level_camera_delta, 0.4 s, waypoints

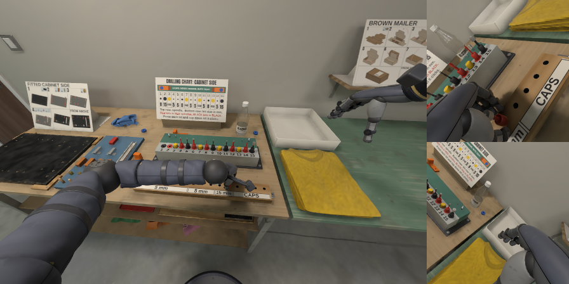R 397 243 348, 0 100 0, -18 0 98, 96, tips 15 -12 123, 21 106 124, 4 106 125, -13 107 122, -28 104 102. L 66 534 339, 0 100 0, -45 0 -89, 29, tips 15 -25 125, 21 -69 126, 4 -69 126, -13 -69 122, -28 -70 109. Base. Camera 580, 0 66 75, 100 0 0

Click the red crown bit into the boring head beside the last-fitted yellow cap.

R500500500t500500500 L500500500500500500487t500494500i500507500m500506500r500506500l500505500 B500500500
